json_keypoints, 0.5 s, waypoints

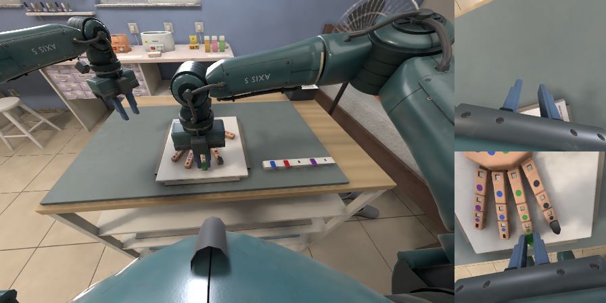R 389 36 54, 1 1 -100, 5 -100 -1, 13. L 581 274 99, 0 0 -100, 85 -53 0, 30. Base. Head -4 45. Camera 108 -7 376, 70 -5 -71, -8 -100 0
{"right": {"points": [388.1, 34.2, 174.2, 388.0, 51.9, 54.4, 389.6, 19.2, 54.1]}, "left": {"points": [580.9, 274.2, 218.9, 602.7, 260.7, 99.0, 560.1, 287.4, 98.8]}, "base": [0.0, 0.0, 0.000], "head": [-0.077, 0.793]}

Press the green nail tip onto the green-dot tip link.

{"right": {"points": [389.0, 34.0, 169.3, 388.3, 44.6, 49.4, 389.3, 24.6, 49.3]}, "left": {"points": [582.6, 274.7, 218.1, 604.1, 261.4, 98.1, 561.5, 288.0, 98.0]}, "base": [0.1, 0.1, 0.000], "head": [-0.075, 0.792]}
